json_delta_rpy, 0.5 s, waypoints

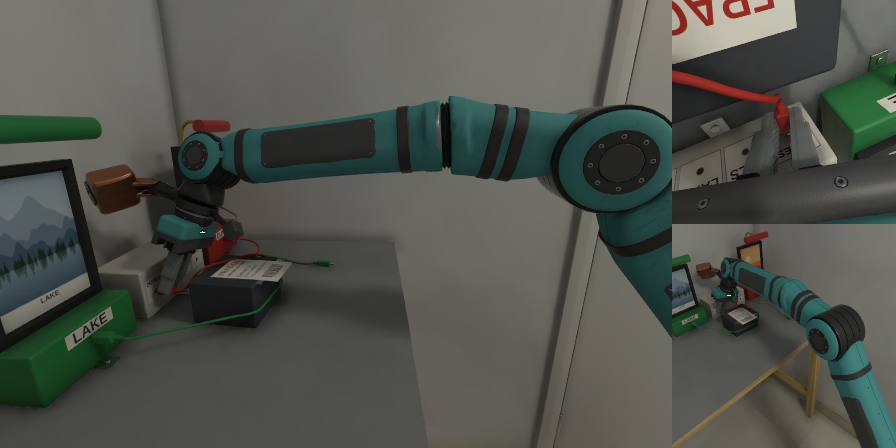R 1005 263 50, 23 35 -91, -35 90 26, 12. Camera 507 595 308, 45 -85 -28, -89 -46 -2

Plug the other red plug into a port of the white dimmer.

{"arm": {"position": {"x": 15.6, "y": 5.2, "z": 0.2}, "rotation": {"roll": 0.0, "pitch": -0.3, "yaw": -0.2}, "grip": 0.00}}
